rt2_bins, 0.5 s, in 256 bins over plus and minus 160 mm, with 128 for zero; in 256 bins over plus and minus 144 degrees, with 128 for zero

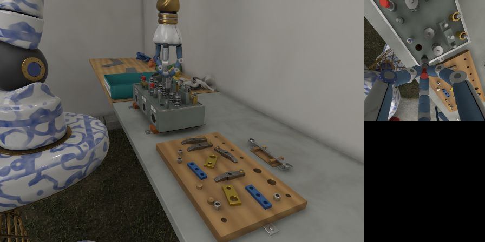R 446 113 193, 0 -1 -100, 49 -87 1, 9, tips 0 -13 146, 11 6 146, -11 6 146. Base. Camera 163 -577 354, 41 82 -41, 90 -43 4

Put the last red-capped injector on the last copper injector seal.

0 124 141 98 128 128 129 255 128 128 128 128 128 128 128 128 128 128 128 128
